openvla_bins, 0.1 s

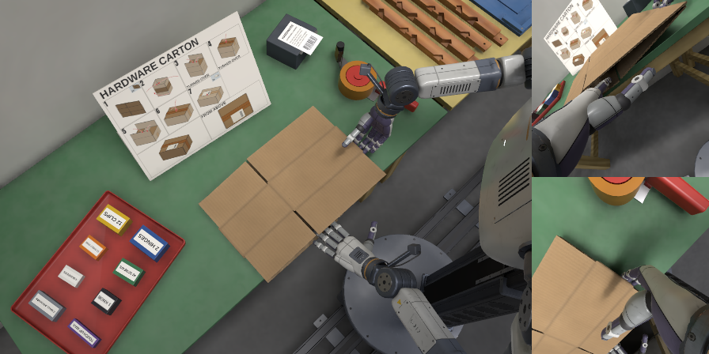R 233 -89 1275, -63 72 31, 42 -2 91, 96, tips 15 -12 123, 21 107 124, 4 107 125, -12 107 122, -28 104 102. L 217 206 1277, -10 27 96, 66 74 -13, 79, tips 109 -59 60, 32 -147 92, 6 -158 97, -16 -147 95, -39 -125 84. Base. Camera 2030, 0 -38 -93

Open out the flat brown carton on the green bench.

124 128 118 125 126 129 255 128 128 128 128 128 128 128 128 128 128 128 128 128 128 128 128 128 128 128 128 128 208 128 128 128 128 132 134 127 127 127 127 129 129 128 128 128 128 128 128
